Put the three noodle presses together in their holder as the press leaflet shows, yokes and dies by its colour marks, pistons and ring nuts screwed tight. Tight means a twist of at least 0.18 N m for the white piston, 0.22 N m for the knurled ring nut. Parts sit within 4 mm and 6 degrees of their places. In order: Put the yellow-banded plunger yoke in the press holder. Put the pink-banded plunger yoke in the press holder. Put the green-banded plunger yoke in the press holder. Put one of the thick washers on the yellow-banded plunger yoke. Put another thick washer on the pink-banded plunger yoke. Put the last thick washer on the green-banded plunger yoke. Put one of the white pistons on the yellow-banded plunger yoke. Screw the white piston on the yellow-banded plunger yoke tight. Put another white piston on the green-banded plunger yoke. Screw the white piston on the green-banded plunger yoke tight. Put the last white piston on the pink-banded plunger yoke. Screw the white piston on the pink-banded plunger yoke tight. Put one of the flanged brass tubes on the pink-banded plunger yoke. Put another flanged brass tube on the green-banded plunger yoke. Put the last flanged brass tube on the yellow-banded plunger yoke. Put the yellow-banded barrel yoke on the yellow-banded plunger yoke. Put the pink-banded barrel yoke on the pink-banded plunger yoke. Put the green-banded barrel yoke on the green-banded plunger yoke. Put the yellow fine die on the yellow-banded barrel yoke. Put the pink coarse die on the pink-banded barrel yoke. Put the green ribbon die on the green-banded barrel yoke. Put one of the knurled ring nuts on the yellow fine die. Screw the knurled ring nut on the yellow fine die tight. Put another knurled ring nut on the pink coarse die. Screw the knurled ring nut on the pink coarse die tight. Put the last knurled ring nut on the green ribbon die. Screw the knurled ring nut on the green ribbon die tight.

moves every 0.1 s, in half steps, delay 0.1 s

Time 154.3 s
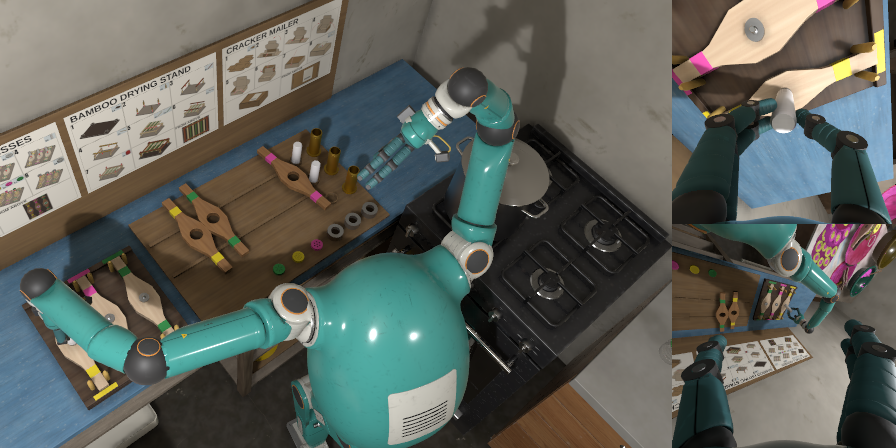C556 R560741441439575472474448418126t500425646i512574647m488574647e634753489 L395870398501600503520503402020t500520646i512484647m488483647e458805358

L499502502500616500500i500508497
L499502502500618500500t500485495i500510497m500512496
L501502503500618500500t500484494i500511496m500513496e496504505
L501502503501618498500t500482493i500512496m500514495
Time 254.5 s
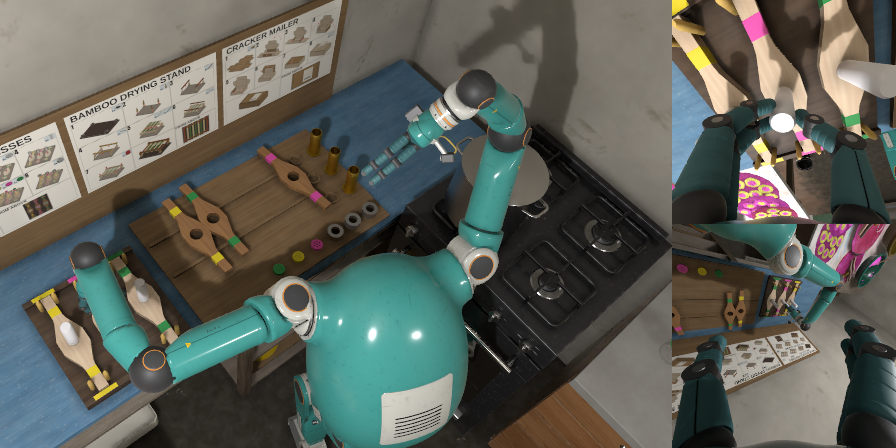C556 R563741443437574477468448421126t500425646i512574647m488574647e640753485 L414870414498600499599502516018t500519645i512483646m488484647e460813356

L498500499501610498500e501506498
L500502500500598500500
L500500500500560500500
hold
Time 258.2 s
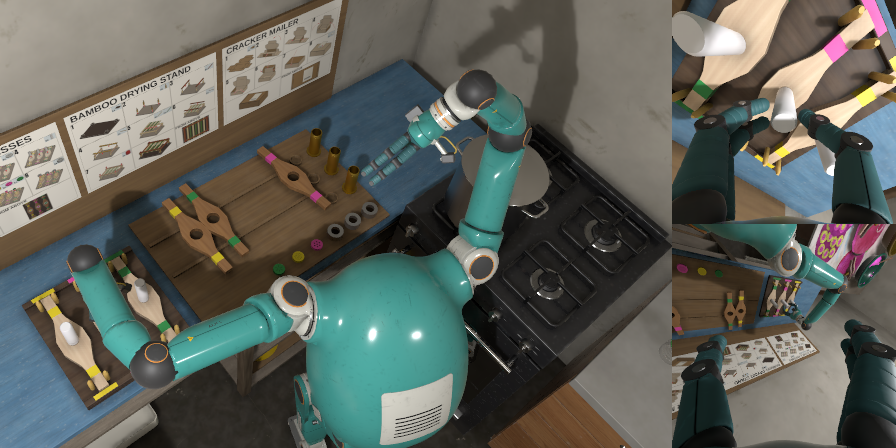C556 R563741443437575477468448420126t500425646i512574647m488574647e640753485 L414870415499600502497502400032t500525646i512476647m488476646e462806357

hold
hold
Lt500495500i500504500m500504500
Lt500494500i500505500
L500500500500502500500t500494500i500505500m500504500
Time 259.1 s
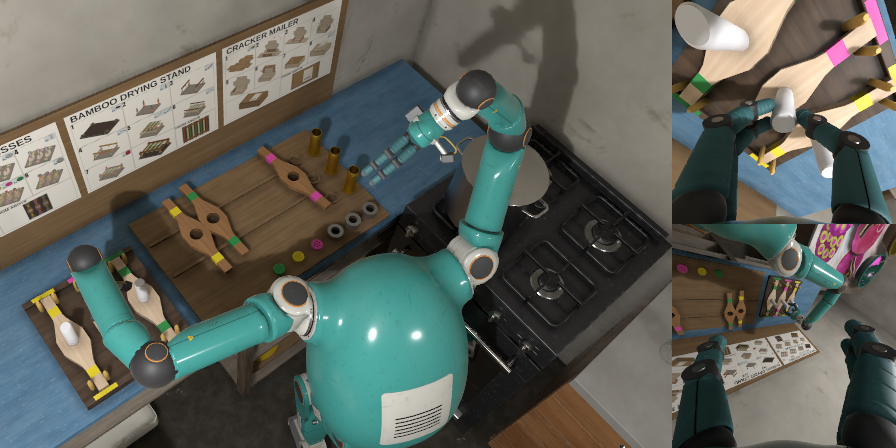C556 R563741443437575477468448421126t500425646i512574647m488574647e640753485 L414870415499600502499502400023t500522645i512483647m488482646e462806357

L500502500500538500500t500496499i500503499m500502499
L500502500500572500500t500488496i500509496m500507497
L500502500500604500500t500484494i500512495m500509496e497508501
L500502500500616500500
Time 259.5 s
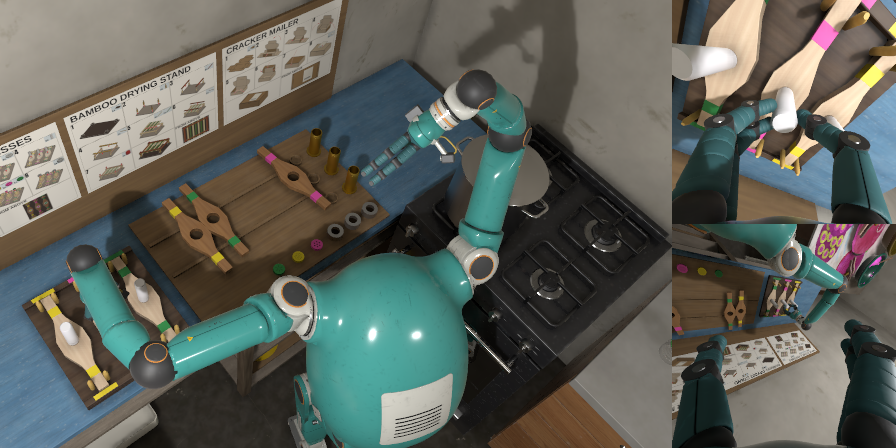C556 R563741443437575477468448420126t500425646i512574647m488574647e640753485 L414870415500600502458502409019t500521645i512485646m488484646e461807357

L502500501501618498500t500485494i500512495m500511496e494510504
L502500501501618498500t500483494i500514495m500512496
L500500500500616500500t500481493i500515494m500514495e497506503
L502500501500616500500t500480492i500516494
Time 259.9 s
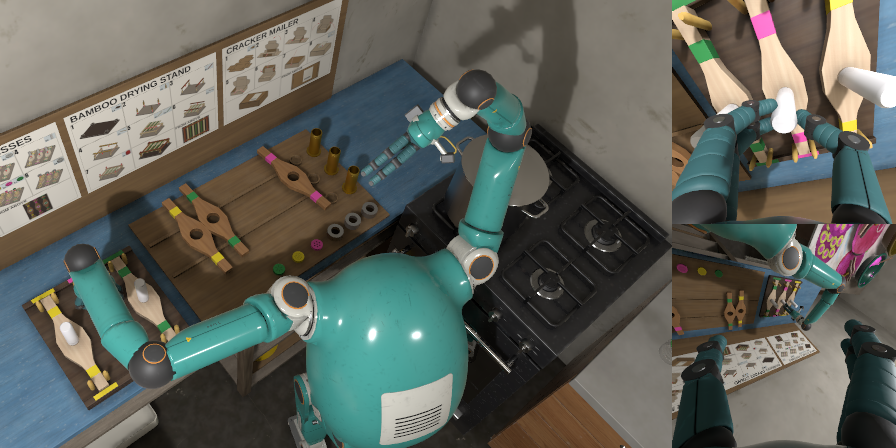C556 R563741443437575477468448420126t500425646i512574647m488574647e640753485 L414871415502600502403503476018t500520645i512485646m488484646e461809357

L502500501500618500500e497506501
L501500498500618500500
L501500498501618498500e497508501
L503500499501618498500
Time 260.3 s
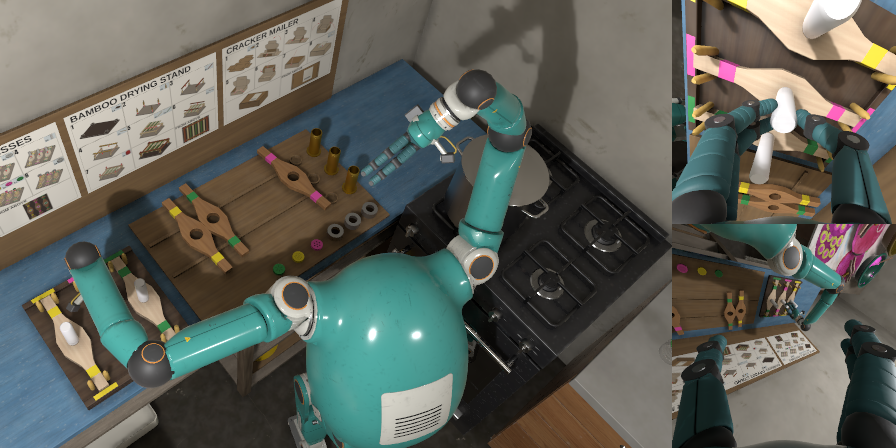C556 R563741443437575477468448420126t500425646i512574647m488574647e640753485 L414871415502600499420502560018t500520645i512485646m488485646e460809358

L503500499501618498500e501506498
L501502496500618500500
L501502496500618500500e501506496
L501502496501618498500
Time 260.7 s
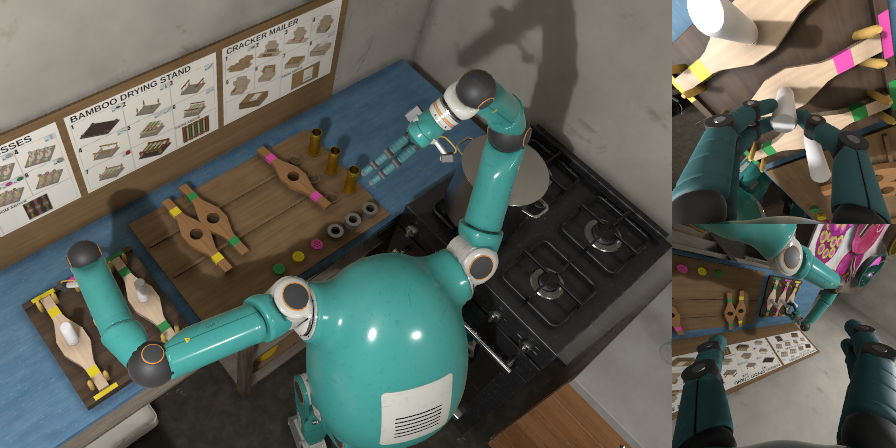C556 R563741443437575477468448421126t500425646i512574647m488574647e640753485 L414871415501600498497502600018t500520645i512485646m488485646e460810358

L501502496501618498500e502508494
L501504496500620500500
L501504496500620500500e505508491
L501504496500618500500
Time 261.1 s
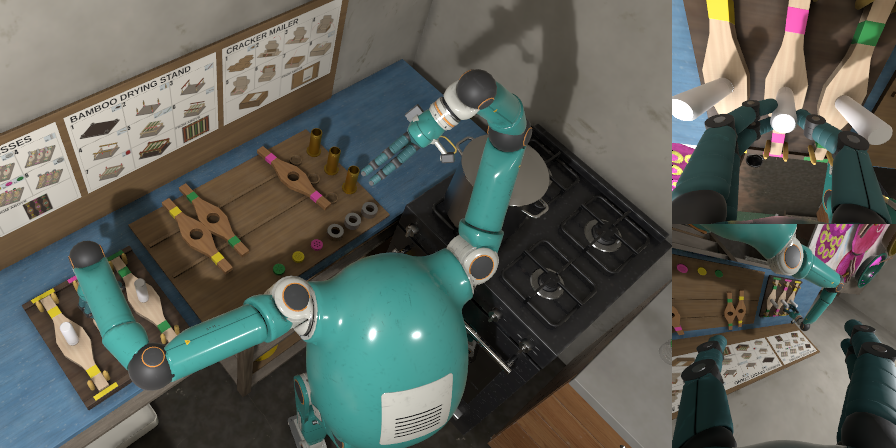C556 R563741443437574477468448421126t500425646i512574647m488574647e641753486 L414871415498600498577502564018t500520645i512485646m488485646e460812357

L499504496501616498500e501508496
L499506497499618497500
L498506499500618500500e501508496
L500504500500606500500i500518493m500510496
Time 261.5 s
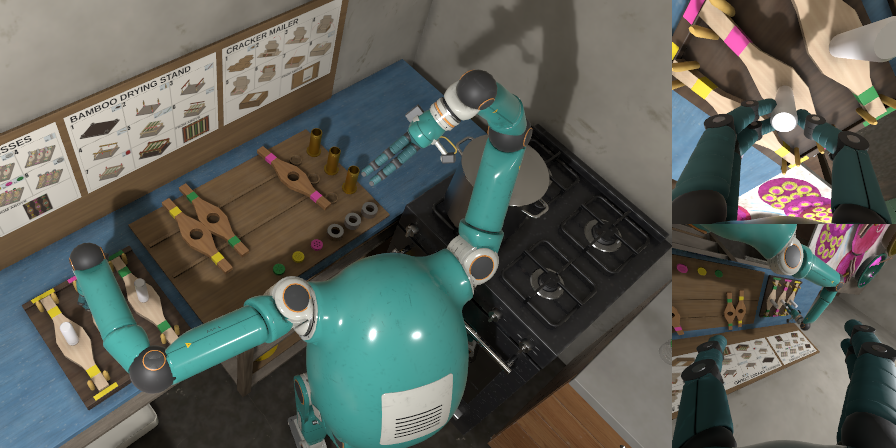C556 R563741442437574477468448420126t500425646i512574647m488574647e640753485 L414871414498600499598502482017t500520645i512483646m488488645e460813356

L501504503501590498500i500520492m500506498e501508498
L501506504501554498500i500523491m500503499
hold
Lt500481492i500525490m500499501
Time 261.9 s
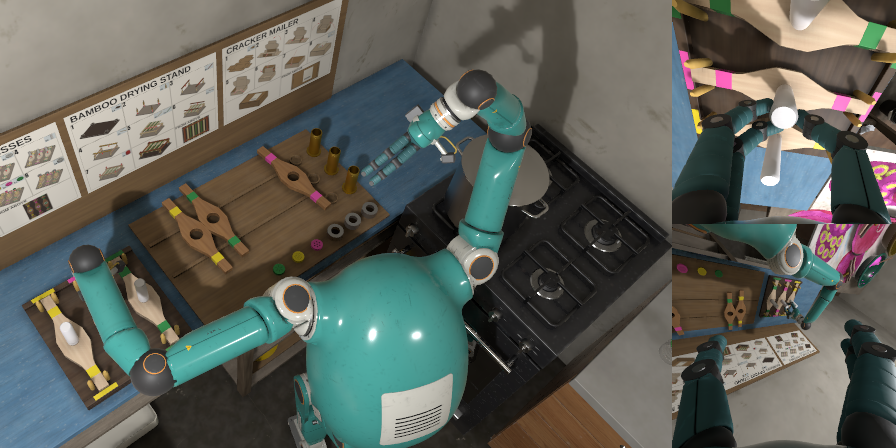C556 R563741443437574477468448420126t500425646i512574647m488574647e640753486 L413871414498600501575502434013t500518644i512482647m488494643e461814356

hold
L503504503t500486494i500519493
Lt500495498i500507498
Lt500501500i500499500m500499500
Lt500502500i500498500m500498500
Lt500503500i500498500m500496500
Lt500504500i500497500m500495501
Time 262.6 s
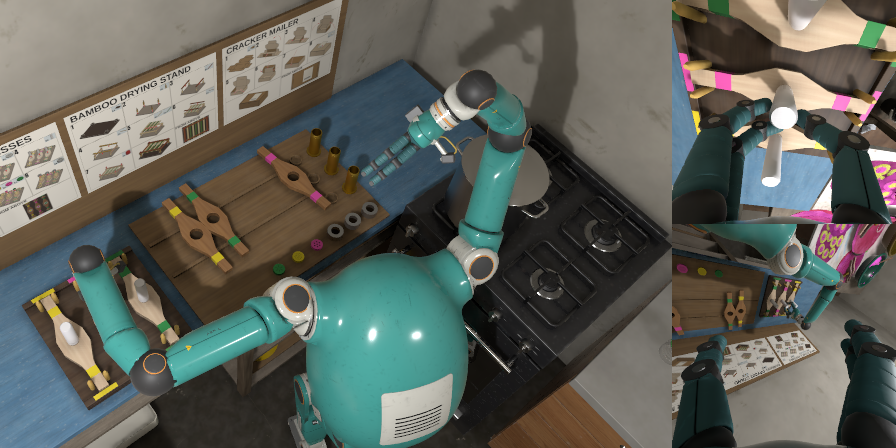C556 R563741443437575477468448420126t500425646i512574647m488574647e640753485 L413871414498600501575502434017t500520644i512479647m488494642e461814356

Lt500511501i500491500m500480503
Lt500508501i500493499m500476503
Lm500476502
Lm500490501
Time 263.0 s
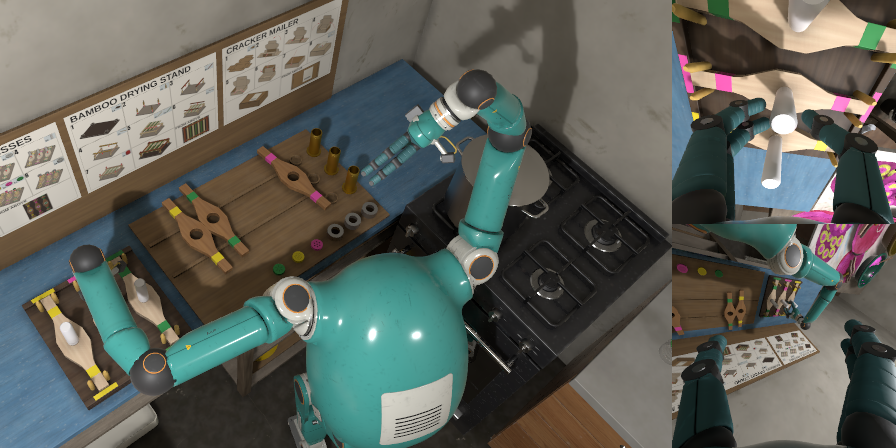C556 R563741443437575477468448421126t500425646i512574647m488574647e640753485 L414872414498600501575502434039t500529645i512472647m488474646e461814356

Lm500500501
L498494499
L500484500
L500472500m500502500
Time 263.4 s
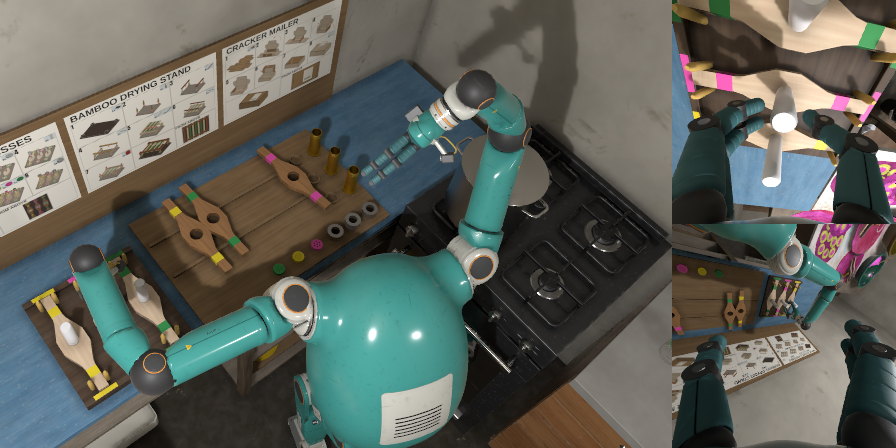C556 R563741443437575477468448420126t500425646i512574647m488574647e640753485 L414871414498600501575502434042t500529645i512471646m488470647e461814356

L500466500
L500464500
L500468500
L500480500
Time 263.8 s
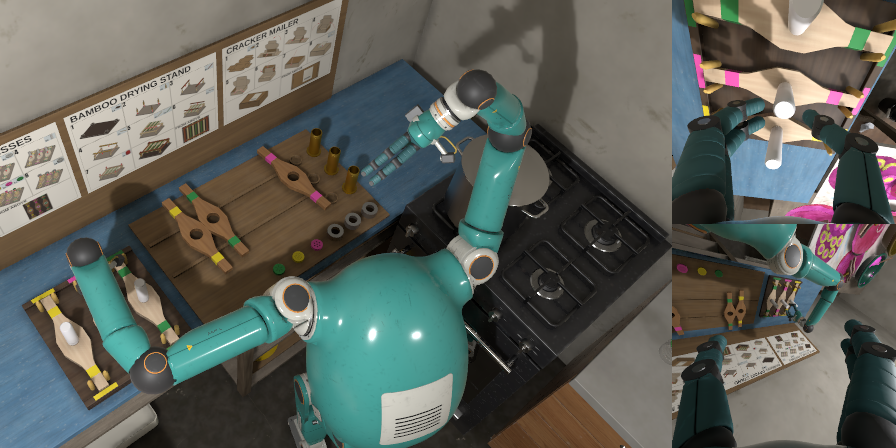C556 R563741443437575477468448420126t500425646i512574647m488574647e640753485 L414863414498600501575502434042t500529645i512471646m488471647e461813356

hold
hold
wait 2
L518498515500494500500t500505500i500496500m500496500e497506501
L541494534500484500500e497504503
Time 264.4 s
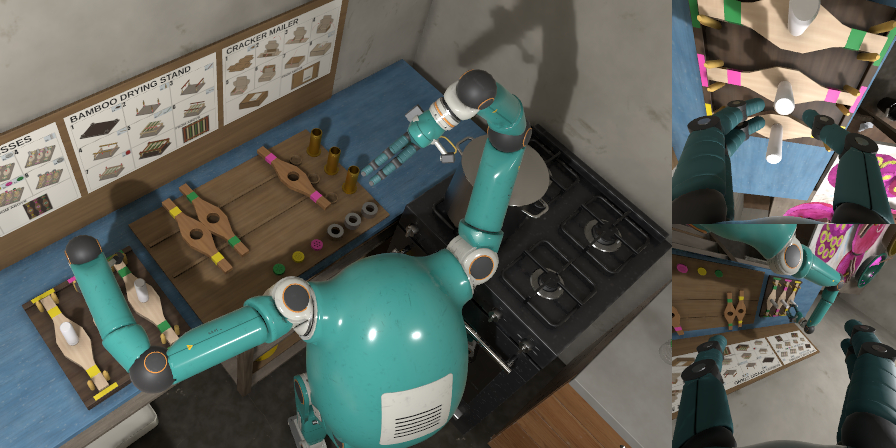C556 R563741443437575477468448420126t500425646i512574647m488574647e640753485 L414862414498600501575502434042t500529645i512471646m488471647e461812356

L562496552500476500500e495498509
L576500563500472500500e490494516
L582500567500468500500e486492523
L584500568501468498500e483488530
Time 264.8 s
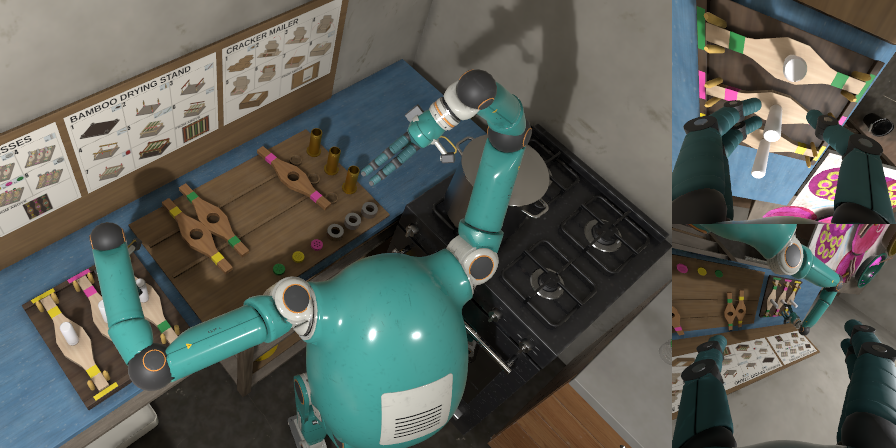C556 R563741443437575477468448421126t500425646i512574647m488574647e640753485 L426861425498600500585502447050t500534645i512467646m488467647e459812358

L584500568501468498500e480484540
L584500568501466498500e477482547
L586500570503466499500e475484553
L584502570503468499500
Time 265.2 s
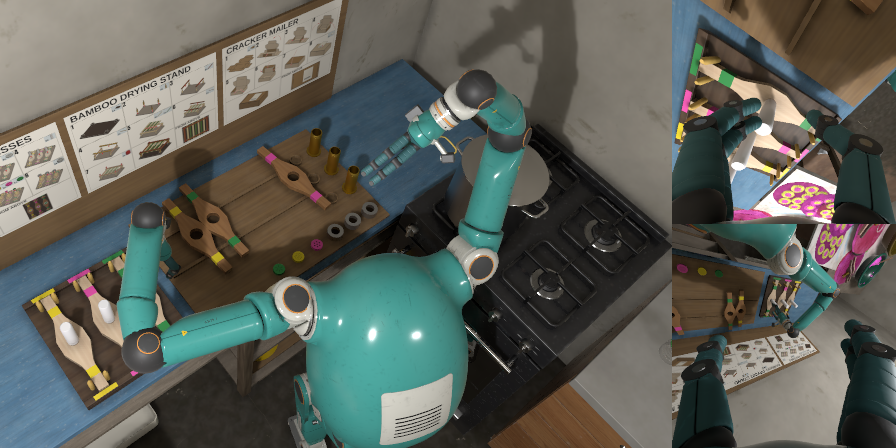C556 R563741443437575477468449420126t500425646i512574647m488574647e640753485 L445861440498600500595502470050t500534645i512467646m488467647e455809367

L584502570501466498500
L582500567501466498500
L584500568501468498500
L584500568501468498500
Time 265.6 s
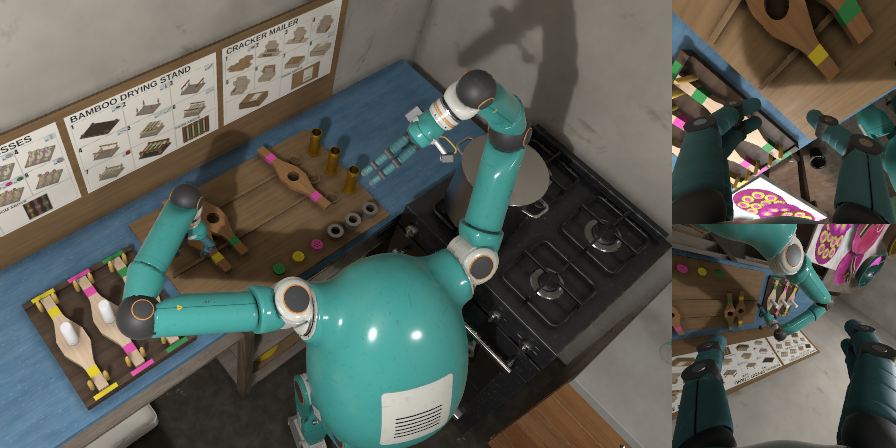C556 R563741443438575477468448421126t500425646i512574647m488574647e640753486 L464861456498600500600502494050t500534645i512467646m488467647e450804383

L584500570500466500500
L584500568500466500500
L584502568503466499500e513472602
L582500569503468499500
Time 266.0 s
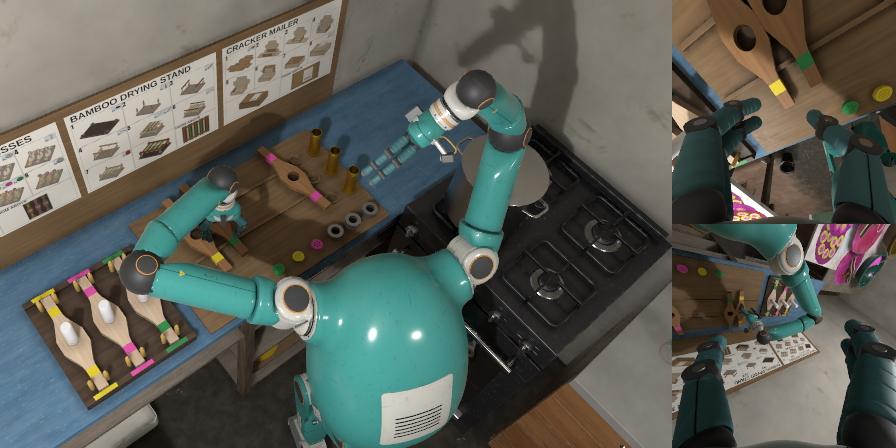C556 R563741443438575477468448420126t500425646i512574647m488574647e640753485 L483861471498600499598502519050t500534645i512467646m488467647e449798406

L582498569500468500500
L582502569500466500500
L584502570503466499500e546480599
L582500567503468499500e553478591
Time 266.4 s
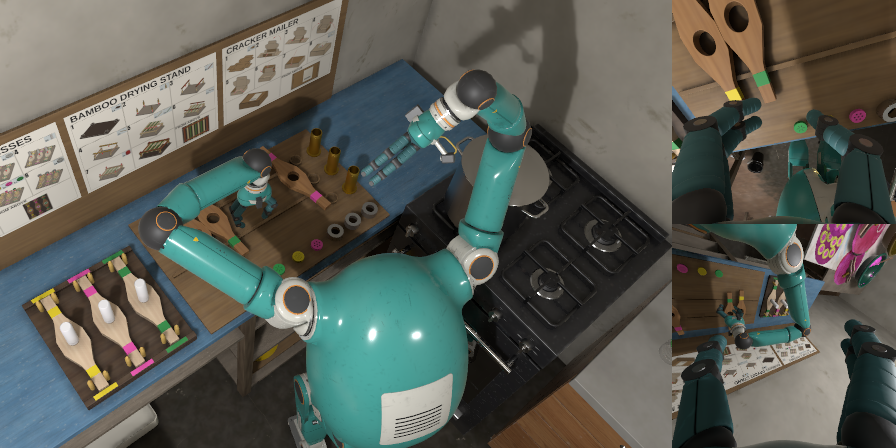C556 R563741443438575477468449420126t500425646i512574647m488574647e640753485 L501861486499600499590502543050t500534645i512467646m488467647e456793430

L584500568502468501500
L584502570500468500500
L584500570501468498500
L584500570503468499500
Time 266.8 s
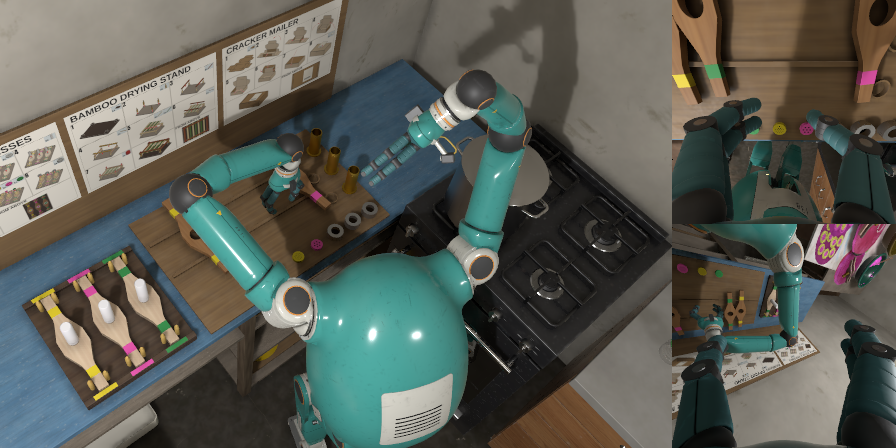C556 R563741443438575477468449420126t500425646i512574647m488574647e640753485 L520861501499600499577501564050t500534645i512467646m488467647e469790450

L584500570502468501500e584496570
L584500568502468501500e586498562
L584500570503468499500e588508558
L586500570503468499500e595512555
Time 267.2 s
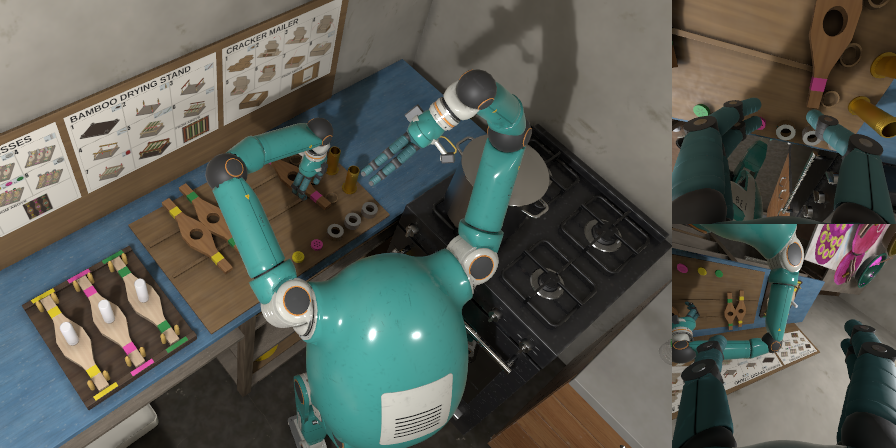C556 R563741443438575477468449420126t500425646i512574647m488574647e640753485 L539861517499600499559501581050t500534645i512467646m488467647e487790466

L584502570502468501500
L584500568502468501500
L582502567503468499500
L577504565503470499500
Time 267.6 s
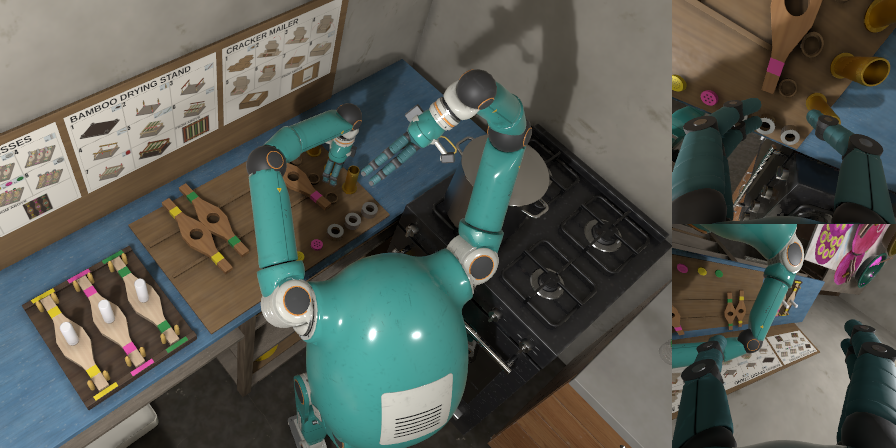C556 R563741443438575477468448420126t500425646i512574647m488574647e640753485 L558861532499600499537501593050t500534645i512467646m488467647e510794477

L557512550502478501500
L534518529502488501500
L514514514503494499500
hold
